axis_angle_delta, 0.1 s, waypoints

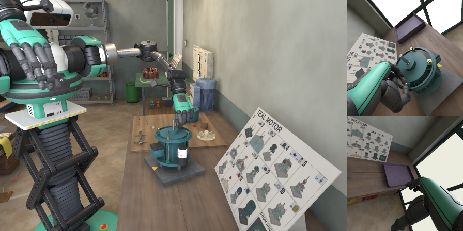R 462 -212 424, 0 0 -100, 100 0 0, 96, tips 15 -12 123, 21 106 124, 4 106 125, -13 107 122, -28 104 102. L 527 260 155, 0 -1 -100, -79 61 -1, 0, tips 18 -36 106, 19 -56 108, 6 -45 63, -10 -43 56, -22 -42 51. Base. Camera 1042 -465 539, -56 75 -35, 80 60 0

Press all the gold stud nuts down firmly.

right position: -0.1 -0.1 0.1; rotation: 0.28 -0.85 0.44 0.2
left position: -0.2 -0.1 0.0; rotation: 0.22 0.33 0.92 0.3; gripper: 0.0; thumb: 0.1 0.2 0.0; index: 0.0 -0.1 0.0; middle: 0.0 0.0 0.0; ring: 0.0 0.1 0.0; little: 0.1 0.1 0.1
base: -0.1 0.0 0.1
